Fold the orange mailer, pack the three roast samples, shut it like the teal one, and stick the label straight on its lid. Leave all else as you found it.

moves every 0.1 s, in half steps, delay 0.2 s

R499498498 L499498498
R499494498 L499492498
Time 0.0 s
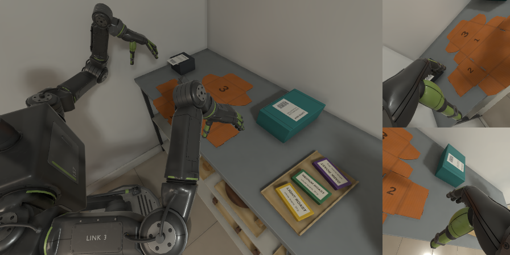C549 R517618345501600500592499540096t515488623i521606624m504606625r487607622l472604602e481601267 L435602444499600500408499460096t515512623i521394624m504394625r487393622l472396602e370615444

R499482498e500486500 L499482498e500486500
R499468498e500470500 L499468498e500470500
R499456498e500460500 L499456498e502460501
R499454496e499460502 L499452496e506458500
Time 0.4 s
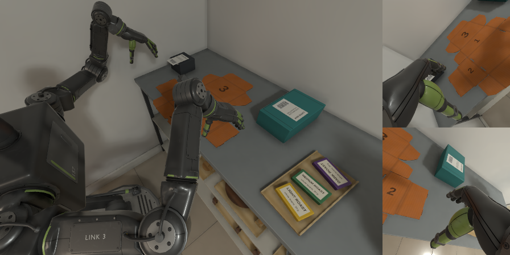C549 R517616345501600500592499540096t515488623i521606624m504606625r487607622l472604602e481600267 L435599444499600500408499460096t515512623i521394624m504394625r487393622l472396602e371613444

R499454498e499460502 L499452496e506458500
R501460498e499462502 L499460498e501462498
R501460498e500462500 L499460498e500462500
R499462498e500464500 L501460498e500462500
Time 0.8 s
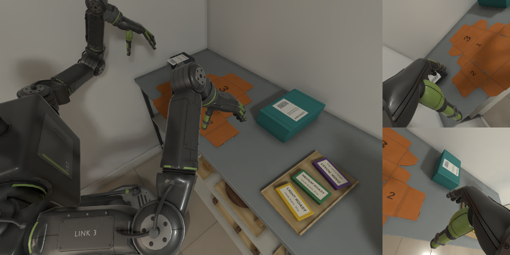C549 R516606345501600500592499540096t515488623i521606624m504606625r487607622l472604602e481590267 L435589444499600500408499460096t515512623i521394624m504394625r487393622l472396602e372604444

R499462498e500464500 L499460496e500464500
R499462496e500464500 L499462496e500464500
R499462496e500464500 L499462498e500466500
R499462498e500466500 L499462498e500466500
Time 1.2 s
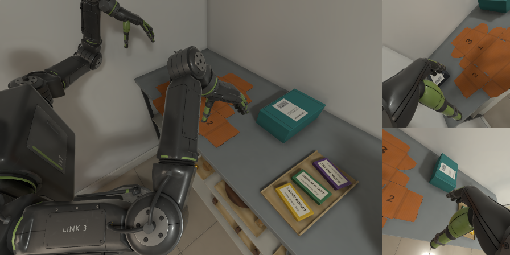C549 R517598346501600500592499540096t515488623i521606624m504606625r487607622l472604602e481582267 L435581444499600500408499460096t515512623i521394624m504394625r487393622l472396602e371596444

R499462498e499464502 L499460498e500464500
R499464498e500466500 L499464496e500466500
R499474498e501472498 L499474496e496474499
R499486498 L499486498e496488499
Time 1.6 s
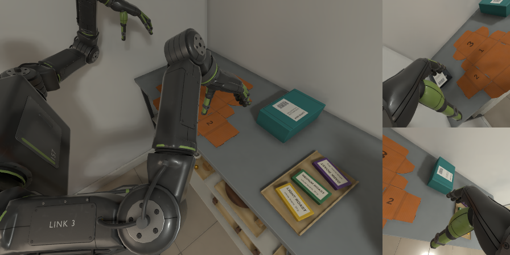C549 R517590345501600500592499540096t515488623i521606624m504606625r487607622l472604602e481574267 L435573444499600500408499460096t515512623i521394624m504394625r487393622l472396602e371588444

Le494498500
hold
hold
B500499501
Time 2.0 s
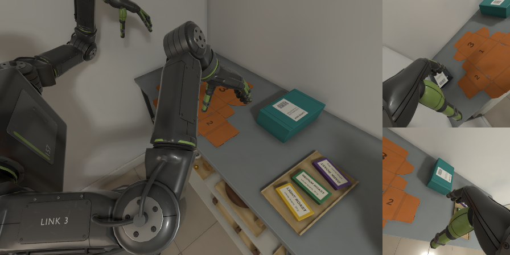C549 R517588346501600500592499540096t515488623i521606624m504606625r487607622l472604602e481570267 L435571444499600500408499460096t515512623i521394624m504394625r487393622l472396602e370584444

L499496496 B503491510
R499498496 B508477526
B514463543
B517455552
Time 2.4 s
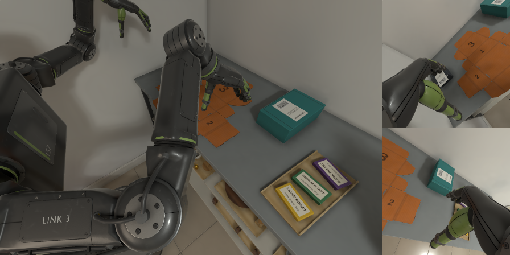C549 R517587347501600500591499542096t515488623i521606624m504606625r487607622l472604602e482570267 L433571444500600499409499458096t515512623i521394624m504394625r487393622l472396602e370584443

B517454552
B515461545
B510473531
B504489514
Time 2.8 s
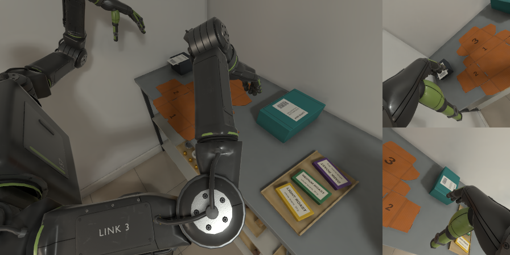C549 R527588353500600500583500555096t515488623i521606624m504606625r487607622l472604602e501570269 L429571436499600500417499445096t515512623i521394624m504394625r487393622l472396602e366584428

hold
hold
hold
hold
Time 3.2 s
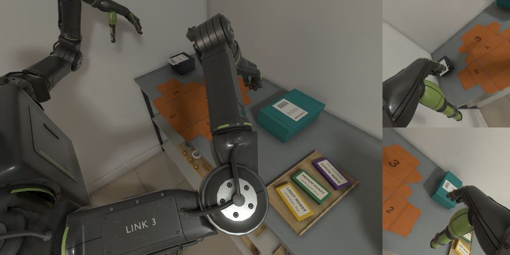C549 R527588357501600500581499559096t515488623i521606624m504606625r487607622l472604602e509570273 L426571436499600500419499441096t515512623i521394624m504394625r487393622l472396602e363584422

hold
hold
hold
hold
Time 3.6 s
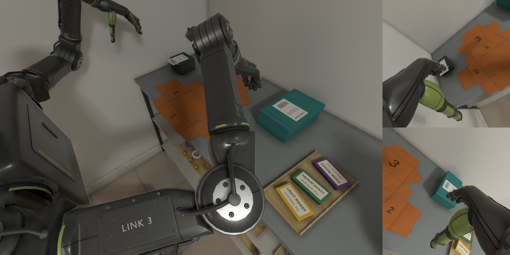C549 R527588357501600500581499559096t515488623i521606624m504606625r487607622l472604602e508570272 L427571436499600500419499442096t515512623i521394624m504394625r487393622l472396602e363584422

hold
hold
L507500498
L518508501498502501500
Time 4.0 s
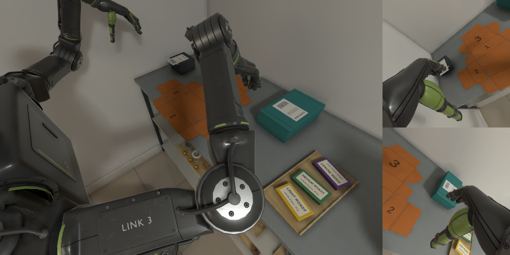C549 R527588357501600500581499559096t515488623i521606624m504606625r487607622l472604602e508570272 L426571436499600500419499442096t515512623i521394624m504394625r487393622l472396602e363584422

L536520505496506501500e510498501
L553534510491506502500e510498501
L564546517491506502500e518498501
L575560520491506502500e525500500
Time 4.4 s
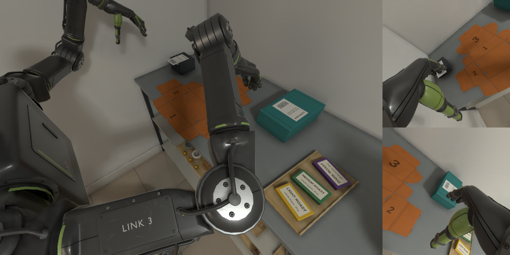C549 R527588357501600500581499559096t515488623i521606624m504606625r487607622l472604602e508570272 L432575437498600497417497444096t515512623i521394624m504394625r487393622l472396602e365584422

L581574524491506504500e527502499
L580586525491504504500e527498499
L573594530495500503500e527498499
L561600535497498503500e527498499
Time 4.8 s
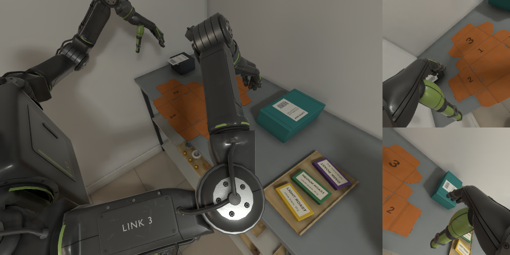C549 R527588357501600500581499559096t515488623i521606624m504606625r487607622l472604602e508570272 L449589442495599489415490448096t515512623i521394624m504394625r487393622l472396602e370584422

L550600538501496504500e530502498
L537592541505496503500e525498498
L525582540507496504500e521498497
L513568537507494504500e519500497
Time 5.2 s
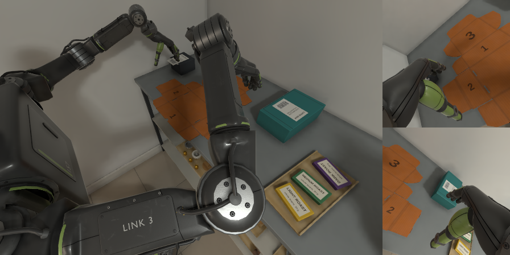C549 R527588357501600500581499559096t515488623i521606624m504606625r487607622l472604602e508570272 L461611451491599486417485447096t515512623i521394624m504394625r487393622l472396602e376583422

L506554531508496502500e515500498
L502536523506496502500e511502497
L501516513504498501500e509498498
L499504502
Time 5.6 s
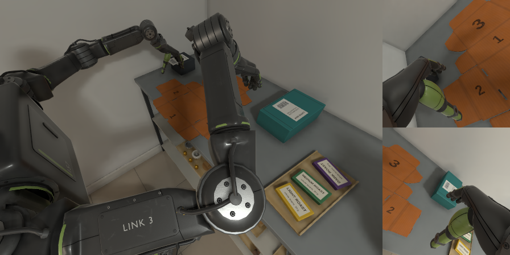C549 R527588357501600500581499559096t515488623i521606624m504606625r487607622l472604602e508570272 L464626459489599491419485443096t515512623i521394624m504394625r487393622l472396602e379583421

hold
hold
hold
hold
